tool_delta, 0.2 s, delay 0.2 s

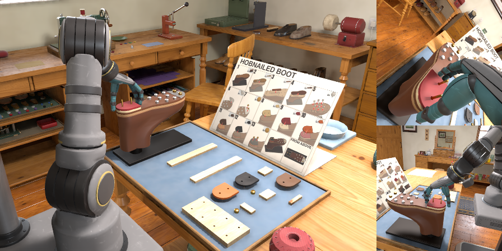R -196 415 1017, 2 100 -3, 77 0 64, 76, tips 13 -5 104, 18 84 105, 3 84 106. Base. Camera 609, 0 43 90, 100 1 0

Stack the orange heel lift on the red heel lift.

R494502474500500500499t500501500i500499500m500500500 B500500500
